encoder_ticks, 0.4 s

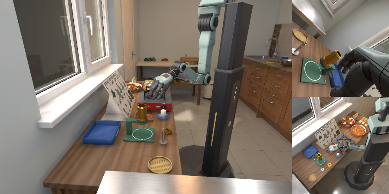R joints -86 -8 128 -3 -59 -16, 117 497 189, 25 40 -88, -16 92 37, 54, tips 19 20 148, 31 92 150, 8 93 149, -13 48 80. Torso joints 710. Base. Camera -546 1249 561, 66 -66 -35, -71 -71 -1
1065,1955,3504,2012,1381,1865,54,19,20,148,31,92,150,8,93,149,-13,48,80,710,0,0,2048

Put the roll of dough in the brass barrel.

1142,1941,3534,2177,1291,1591,53,19,20,148,31,92,150,8,93,150,-13,48,80,710,0,0,2048
